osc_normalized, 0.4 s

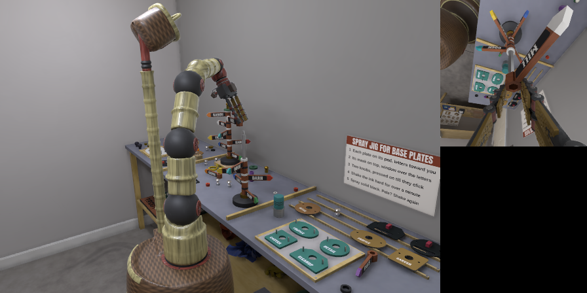R 402 411 431, 31 -36 -88, 77 63 1, 30. Base. Camera -120 -1066 761, 26 92 -28, 96 -28 -5

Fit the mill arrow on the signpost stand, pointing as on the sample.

[0.052, -0.102, 0.009, -0.009, 0.011, -0.103, 0.68, 0.000, 0.000, 0.000]
